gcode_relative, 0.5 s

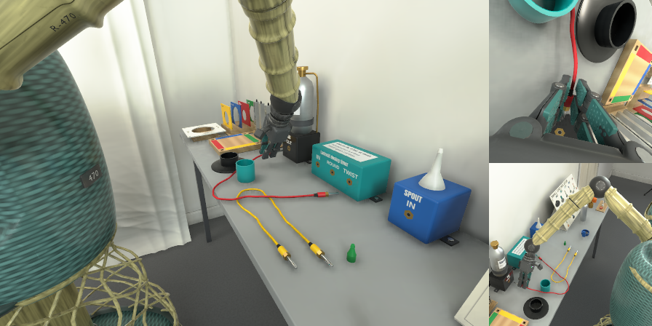R 577 371 54, -21 48 -85, -32 79 52, 12. Camera 540 -441 365, -6 92 -39, 100 3 -7

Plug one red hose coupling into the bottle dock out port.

G91 G1 X18.9 Y12.6 Z1.0 A0.3 B0.4 C0.0 S0.0
